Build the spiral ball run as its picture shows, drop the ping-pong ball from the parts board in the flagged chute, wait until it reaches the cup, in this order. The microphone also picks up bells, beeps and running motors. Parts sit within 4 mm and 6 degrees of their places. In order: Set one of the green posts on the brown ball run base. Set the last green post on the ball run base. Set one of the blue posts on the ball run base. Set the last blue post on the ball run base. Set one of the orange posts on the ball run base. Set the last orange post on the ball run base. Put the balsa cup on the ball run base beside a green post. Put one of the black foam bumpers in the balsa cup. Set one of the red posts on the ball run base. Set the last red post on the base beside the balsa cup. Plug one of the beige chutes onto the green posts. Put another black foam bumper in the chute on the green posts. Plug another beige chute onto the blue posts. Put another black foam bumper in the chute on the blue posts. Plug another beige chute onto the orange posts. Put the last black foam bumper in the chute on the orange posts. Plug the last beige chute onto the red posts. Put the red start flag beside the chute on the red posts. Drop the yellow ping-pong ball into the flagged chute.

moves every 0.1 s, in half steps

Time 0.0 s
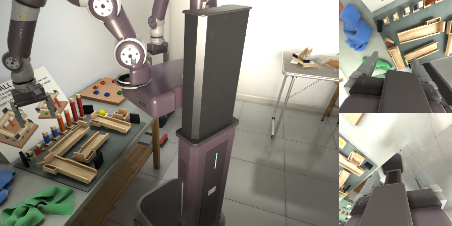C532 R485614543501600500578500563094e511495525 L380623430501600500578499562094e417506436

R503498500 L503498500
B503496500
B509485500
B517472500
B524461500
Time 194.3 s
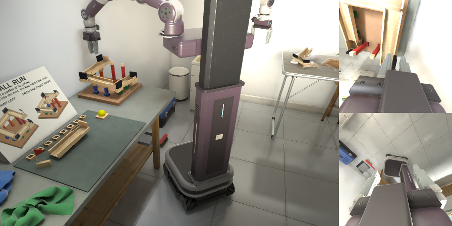C532 R641601625500600499570500428094e619479611 L379619617500600500408500538026e433525590

B455543500
B453546500
B451548500
B451548500
B452546500
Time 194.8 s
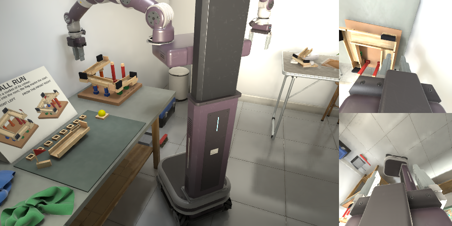C532 R628601592500600500570500428094e607479580 L367619585500600500408500538026e420526558

B454544500
B459540500
B465534500
B471528500
B479521500
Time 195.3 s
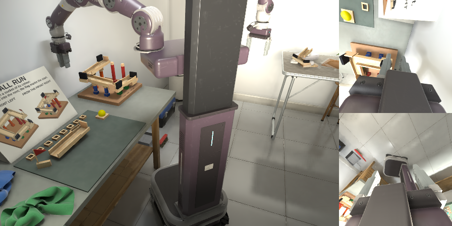C532 R617601565500600500570500428094e597479553 L356619558500600500408500538026e410526532

B487513500
hold
hold
L503496502 B500500500
L506488485
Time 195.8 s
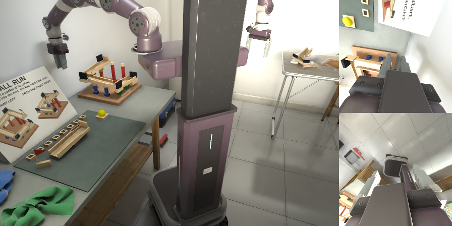C532 R616602562500600499570500428094e595480549 L355619555500600500408500538026e409525527

L512478459
L523482430
L535498411
L538518404500502500500
L537534405498502499540
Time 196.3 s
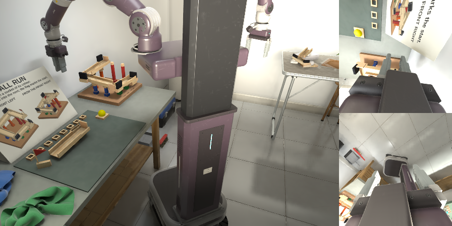C532 R616601561500600500570500428094e595479549 L361618537499600501408499539026e411514518

L535544407498502499540
L533548407498500499538
L534550406
L534548409
L534548409500502500500
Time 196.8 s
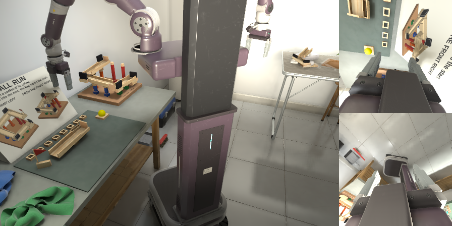C532 R616601561500600500570500428094e595479549 L369630512500600500408500539078e409515505

L535548407
L534548409
L533548410
L534550409497500500500
L534550409497502500500
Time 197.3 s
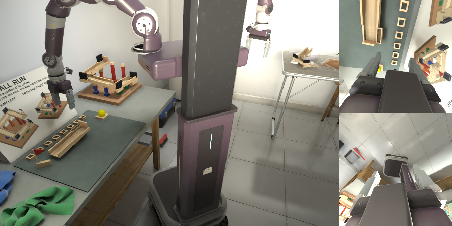C532 R616601561500600500570500428094e595479549 L378643488500600500408500540078e407522490

L534550409
L533548407
L533548407
L531546414
L525540432
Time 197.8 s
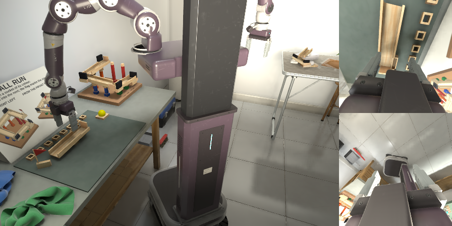C532 R616601561500600500570500428094e595479549 L387657464500600500409500541078e408532471

L518530451
L509516474
hold
hold
L499498502
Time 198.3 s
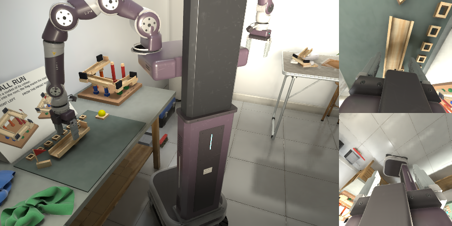C532 R616601561500600500570500428094e595479549 L389661458500600500409500541078e410536466

hold
hold
hold
L499500502
hold
L499498502
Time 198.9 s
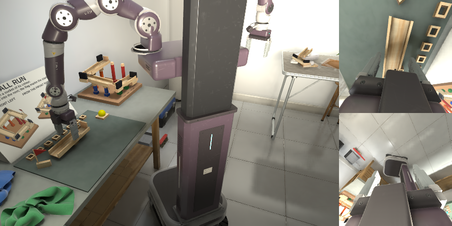C532 R616601561500600500570500428094e595479549 L389661458500600500409500541078e409537466

hold
hold
L504514498500502500500
L506528495
L505534496
L501532498
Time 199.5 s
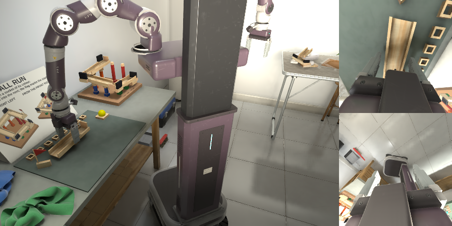C532 R616601561500600500570500428094e595479549 L389666457500600500409500541078e409541465

L502520501
L500506503
hold
L502498501500500500460
L500498500500500500460
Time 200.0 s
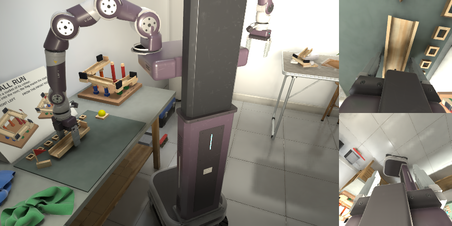C532 R616601561500600500570500428094e595479549 L390669457500600500409500541064e409544465

L500498500500500500460
L502498501500500500490
L502494501500500500490
L500474503500500500490
L501452508500502500500
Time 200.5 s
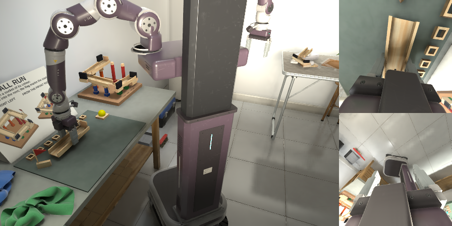C532 R616601561500600500570500428094e595479549 L389667457500600500409500541055e409542465

L506442536500510500500
L512444568500520500500
L516456593500526500500
L517466606501530498500
L518472612501532498500
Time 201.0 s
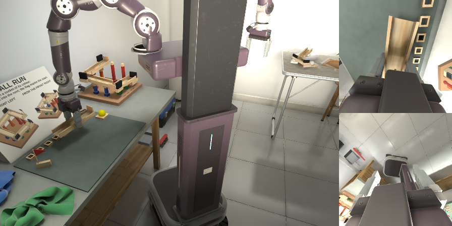C532 R616601561500600500570500428094e595479549 L392654475499600499418500557055e409528479

L518474612501532498500
L519472610501532498500
L519472610501532498500
L518472612503532500500
L519474610503532500500
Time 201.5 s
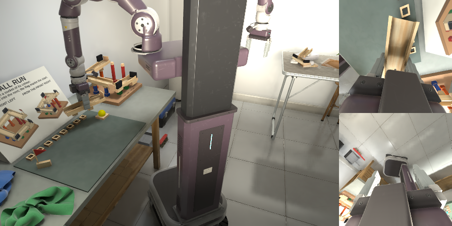C532 R616601561500600500570500428094e595479549 L397647503500600499437500578055e411520501

L518474612500532500500
L519472610500532500500
L519472610501532498500
L521472611501532498500
L517474609503532500500
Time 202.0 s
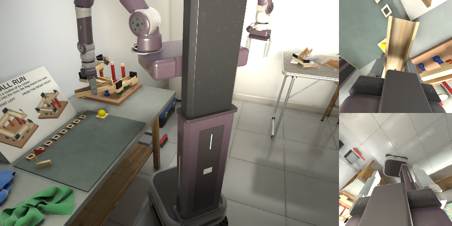C532 R616601562500600499570500428094e595479549 L401640531499600499462501592055e419515523

L517474609503532500500
L517474609501532498500
L518476612501532498500
L518478612501532498500
L518478612503532500500
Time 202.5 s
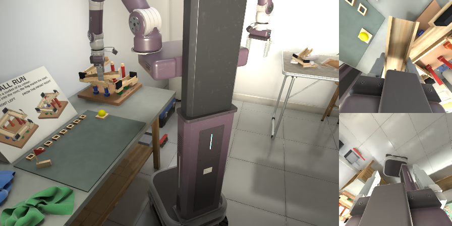C532 R616601562500600499570500428094e595479549 L406634560500600499490501599055e429513539

L516478611503534500500
L517478609503532500500
L517478609501532498500
L517478609500532500500
L517478609502532501500
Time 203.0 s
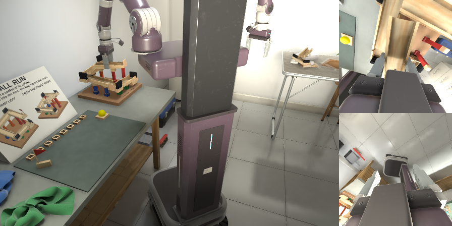C532 R616601562500600499570500428094e595479549 L411628588500600499519501598055e436517551

L517478606503532500500
L512488585503526500500
L509498559503518500500
L506502529
hold
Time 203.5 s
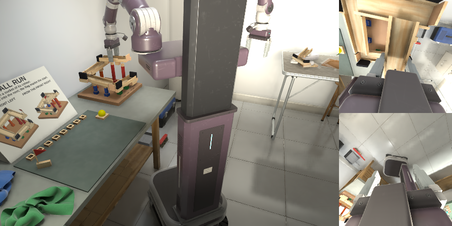C532 R616601562500600499570500428094e595479549 L414626608500600500538500592055e440525559

L500498500500500500500
hold
hold
hold
hold
L498498496
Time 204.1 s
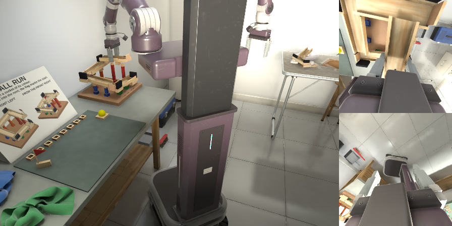C532 R616601562500600499570500428094e595479549 L414626608500600500538500592055e440525559

hold
hold
hold
L506498512
L513498527
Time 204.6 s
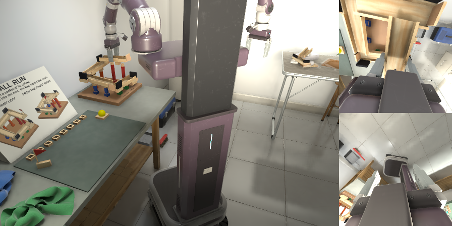C532 R616601562500600499570500428094e595479549 L414626609500600500538500592055e440526560

L519498539
L519500541
L517502535
L511506523
L506504509
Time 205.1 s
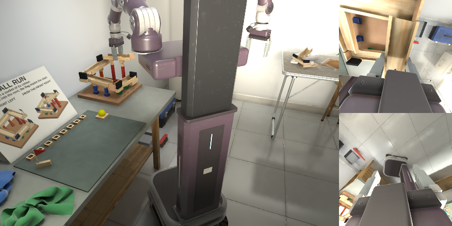C532 R616601562500600499570500428094e595479549 L419627618500600499538501592055e443533564

hold
hold
hold
L498500499
L498502499
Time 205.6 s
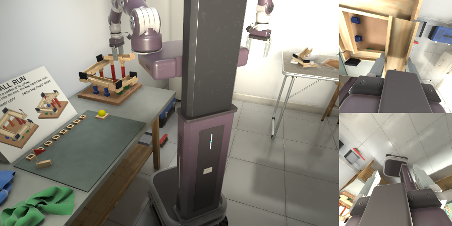C532 R616601562500600499570500428094e595479549 L419627618500600500538500592055e444533564

L498504499
L500508497
L500510497
L500510497
L500510497
